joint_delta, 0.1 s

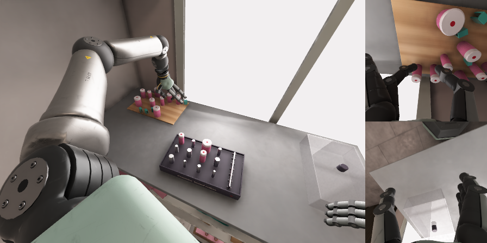R joints 129 48 -124 122 -74 20 69, 453 -252 149, 0 0 -100, 0 100 0, 126, tips 0 -75 145, 23 74 147, 0 74 147, -23 74 147. L joints 114 57 -129 62 -69 16 22, 609 586 103, 18 5 -98, -28 96 0, 36, tips 0 27 145, 23 -102 130, 0 -26 146, -23 -102 129. Torso joints 639. Base. Head 40 44. Camera 117 54 590, 55 47 -69, 65 -76 0

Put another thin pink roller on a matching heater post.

R500500500499500501499500 L455478508360505555399501t500500500i500500500m500500500r500500500
